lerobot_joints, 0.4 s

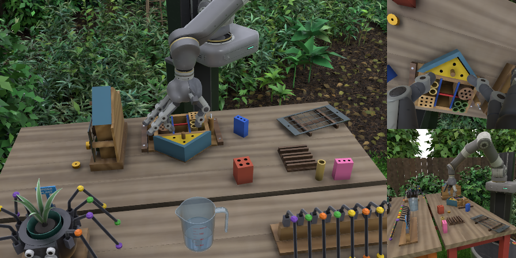R joints 1 49 -70 118 39 65 -6, 323 -395 123, -1 -4 -100, -39 -92 4, 70, tips 0 -47 176, 30 124 157, 0 46 178, -30 125 157. Torso joints 764. Base. Camera 1219 -1091 863, -64 53 -56, 65 76 -4
{"j1.pos": 0.6, "j2.pos": 49.2, "j3.pos": -69.9, "j4.pos": 117.9, "j5.pos": 39.5, "j6.pos": 64.5, "j7.pos": -5.8, "grip.pos": 46, "thumb_x.pos": 0.0, "thumb_y.pos": -47.5, "thumb_z.pos": 175.7, "index_x.pos": 30.3, "index_y.pos": 124.1, "index_z.pos": 157.3, "middle_x.pos": 0.0, "middle_y.pos": 45.5, "middle_z.pos": 178.2, "ring_x.pos": -30.3, "ring_y.pos": 124.7, "ring_z.pos": 157.1, "t1.pos": 763.9, "forward.pos": 0.0, "left.pos": 0.0, "turn_left.pos": 0.0}

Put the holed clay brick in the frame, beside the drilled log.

{"j1.pos": -5.6, "j2.pos": 53.9, "j3.pos": -70.2, "j4.pos": 108.9, "j5.pos": 37.4, "j6.pos": 71.6, "j7.pos": 6.7, "grip.pos": 46, "thumb_x.pos": 0.0, "thumb_y.pos": -47.9, "thumb_z.pos": 175.8, "index_x.pos": 30.3, "index_y.pos": 123.9, "index_z.pos": 157.3, "middle_x.pos": 0.0, "middle_y.pos": 45.7, "middle_z.pos": 178.1, "ring_x.pos": -30.3, "ring_y.pos": 124.6, "ring_z.pos": 157.2, "t1.pos": 763.7, "forward.pos": 0.0, "left.pos": 0.0, "turn_left.pos": 0.0}
